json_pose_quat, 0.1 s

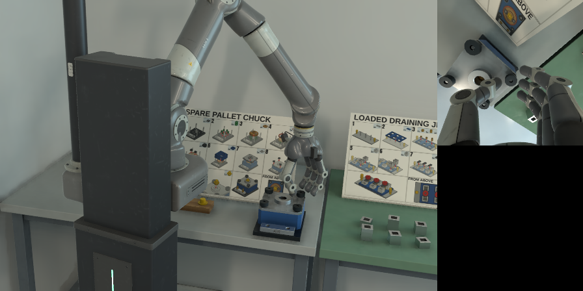R 459 -264 857, 3 -2 -100, 81 -58 4, 34, tips 0 -29 176, 30 27 178, 0 28 178, -30 27 178. Base. Camera -1125 -732 1575, 85 41 -34, 44 -90 3
{"arm": {"position": [0.459, -0.264, 0.857], "rotation": [0.017, 0.889, 0.457, 0.006], "gripper": 0.034, "thumb": [0.000, -0.029, 0.176], "index": [0.030, 0.027, 0.178], "middle": [0.000, 0.028, 0.178], "ring": [-0.030, 0.027, 0.178]}, "base": [0.000, 0.000, 0.000]}

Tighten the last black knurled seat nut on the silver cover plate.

{"arm": {"position": [0.459, -0.265, 0.855], "rotation": [0.013, 0.756, 0.654, 0.012], "gripper": 0.035, "thumb": [0.000, -0.030, 0.176], "middle": [0.000, 0.029, 0.178]}}
